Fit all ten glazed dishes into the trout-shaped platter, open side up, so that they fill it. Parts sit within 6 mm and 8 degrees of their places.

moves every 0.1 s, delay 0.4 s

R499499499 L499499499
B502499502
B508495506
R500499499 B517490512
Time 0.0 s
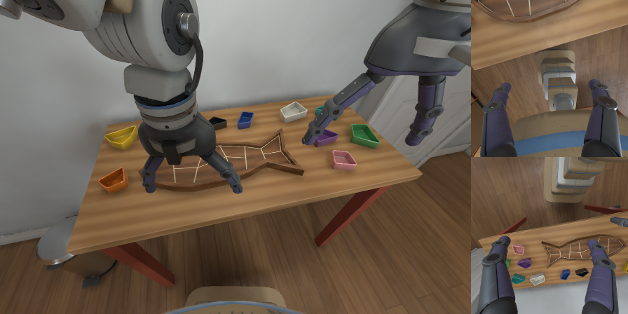C549 R541542297500600500400500501126t500426646i500574647e585472261 L479566292500600500600500499126t500575646i500426647e425484282 E500548

B525486519
B533483525
L501499500 B538479529
B543477532
B545476533
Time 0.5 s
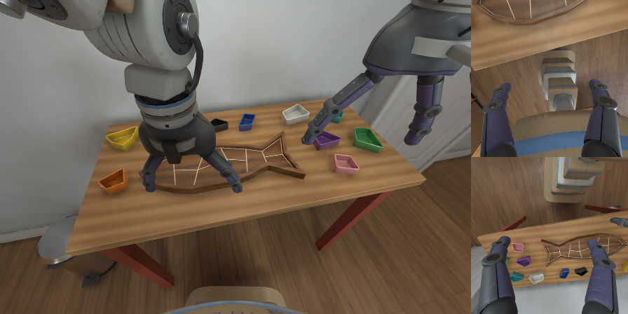C548 R541542298500600500400500501126t500426646i500574647e585472260 L479565293500600500600500499126t500575646i500426647e425484283 E500548

B547475534
B544476532
B541478531
B537480528
B530484522
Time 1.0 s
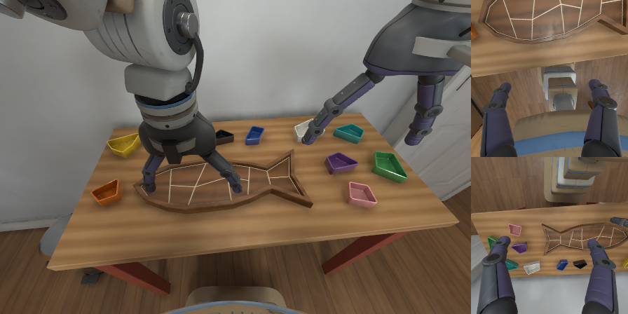C549 R541542298500600500400500501126t500426646i500574647e584472258 L479566292500600500600500499126t500575646i500426647e424484281 E500548

B524487517
B514492511
hold
hold
hold
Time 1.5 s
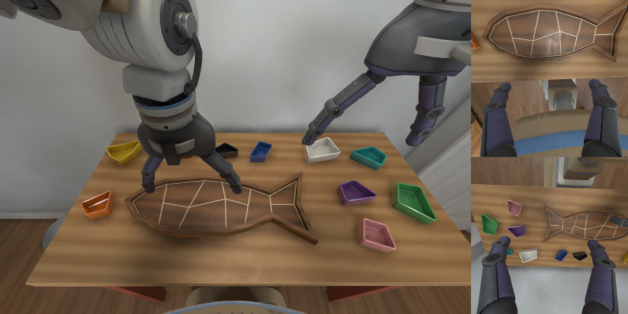C549 R541542297500600499400500501126t500426646i500574647e584472258 L478565292500600500600500499126t500575646i500426647e424484281 E500548

hold
hold
E500503
E500519
E499542
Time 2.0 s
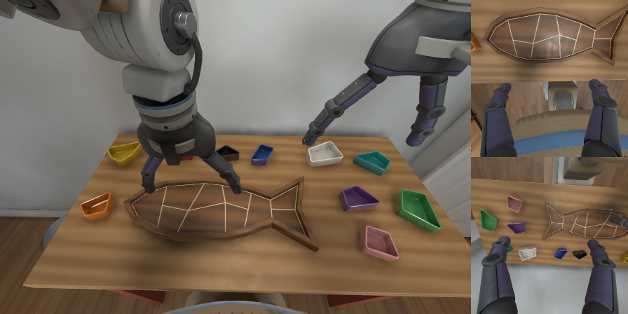C548 R541542297500600500400500501126t500426646i500574647e585472261 L479565292500600500600500499126t500575646i500426647e425484283 E500548

E498559
E498556
hold
hold
hold
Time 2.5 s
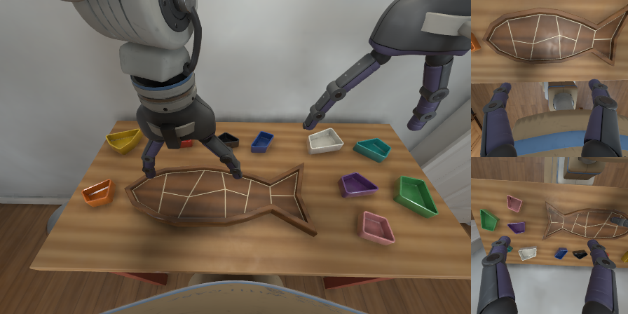C556 R541540300500600500400500501126t500426646i500574647e585469263 L478563294500600500600500499126t500575646i500426647e425481284 E500556

hold
hold
hold
hold
R499497498e500500504 L499497498
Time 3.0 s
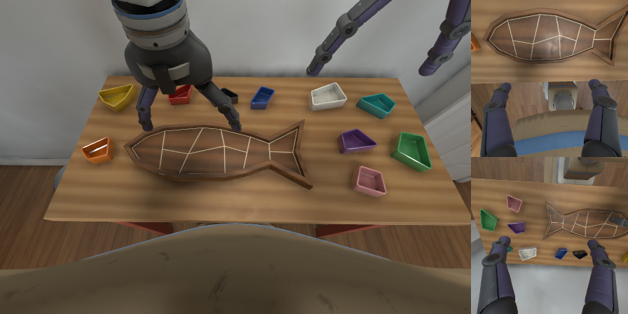C563 R541537302500600500400500500126t500426646i500574647e584467266 L478560297500600500600500500126t500575646i500426647e425479286 E500563

R499491498e502500511 L499491498e500498505
R499483498e502495517 L500483499e500494508
R500476499e500488514 L500476499e501488508
R500471499e497479505 L499471499e501483505
R499471498e496476500 L499471498e501482504
R499475498e497477500 L499475498e502483504
R499478499e498478501 L500478498e502484505
R500478499e499478501 L500478499e502485506
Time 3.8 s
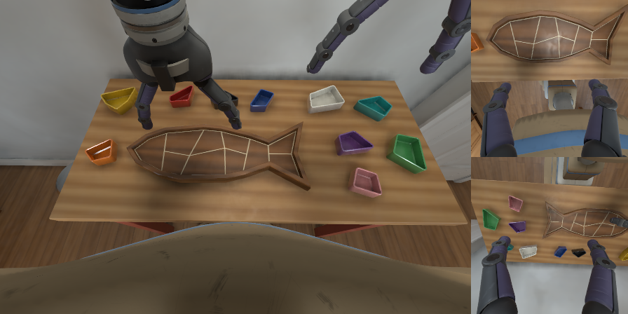C563 R541536303500600500400500500126t500426646i500574647e585470271 L478560297500600500600500500126t500575646i500426647e424481288 E500563

R500481499e500480503 L500481499e501487507
R499487498e502485504 L499488499e501492508
Le501499506
hold
R500499499
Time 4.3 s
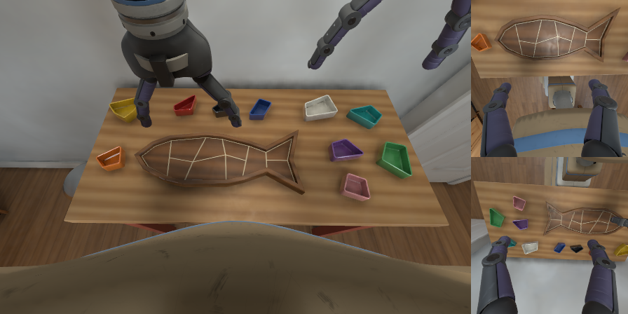C563 R541536303500600500400500500126t500426646i500574647e585470271 L478559297500600500600500500126t500575646i500426647e425484291 E500563

hold
hold
R501500499t500512500i500488500 Lt500488500i500512500
R504503499500499500500e503500499
R510510499501496500500t500511500i500489500e509501497 Lt500489500i500511500
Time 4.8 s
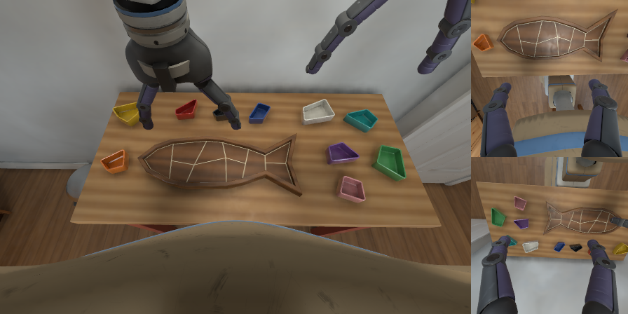C563 R540537303500600500400500500126t500426646i500574647e585470272 L478561298500600500600500500126t500575646i500426647e425487293 E500563

R516516499501494499500t500507499i500490499e515502495 Lt500493499i500510499
R521521500501493499500t500506500i500489500e518505496 Lt500494500i500511500
R524524500501492499500t500505500i500489500e520508499 Lt500494500i500511500
R524525500501492500500t500506500i500488500e522512502 Lt500494500i500512500
R524525501501492499500t500507500i500489500 Lt500493500i500512500
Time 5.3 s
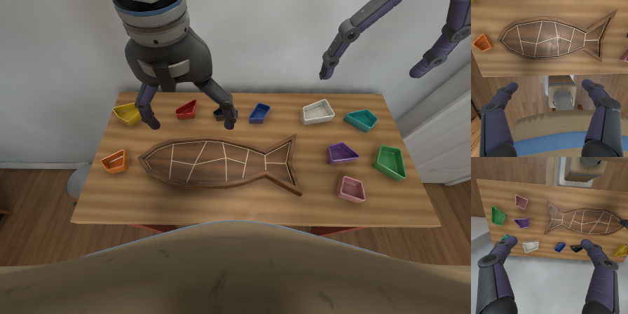C563 R543540303500600500400500497106t500438646i500561647e588470271 L478561298500600500600500500107t500562646i500439647e425487293 E500563

R524526501501492499500t500508500i500489500 Lt500493500i500512500
R524525500501492499500t500508500i500488500 Lt500492500i500512500
R524525500501491499500t500508500i500488500 Lt500492500i500512500
R524525500501491499500t500508500i500488500 Lt500492500i500512500
R523524501501492498500t500508500i500488500 Lt500492500i500512500
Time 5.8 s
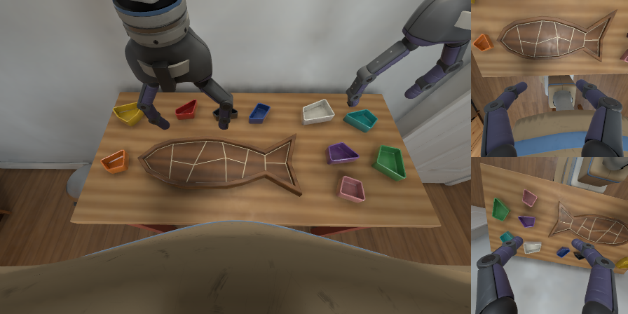C563 R556554305501600502401502483080t500448646i500544647e598475270 L478561298500600500600500500079t500552646i500456647e425487293 E500563

R524525501501492498500t500510500i500487500 Lt500489500i500512500
R524525500501492498500t500512500i500487500e515515500 Lt500488500i500513500
R524525500501492499500t500512500i500494500e515515499 Lt500488500i500506500
R524525500501492499500t500512500i500494500 Lt500488500i500506500
R523524500501492498500t500513500 Lt500487500
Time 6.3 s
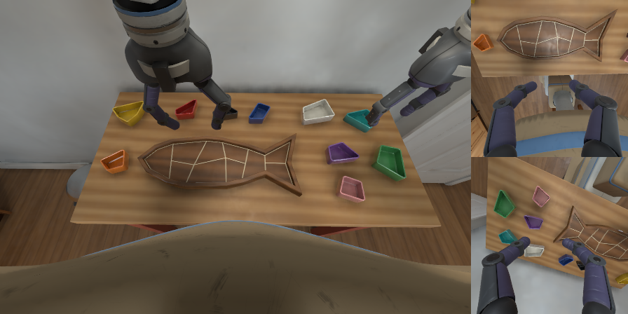C563 R569567306502600503405503468050t500460646i500527647e608484271 L478561298500600500600500500050t500540646i500473647e425487293 E500563

R524525501501492498500t500503499i500493498 Lt500497499i500507498
R524524501501492498500t500512495i500480491 Lt500488496i500520492
R524525501501492498500t500504499i500495498 Lt500496499i500505498
R523525500501492498500t500512497i500488495 Lt500488497i500512495
R523524500501492499500t500499503i500511505 Lt500503501i500492503
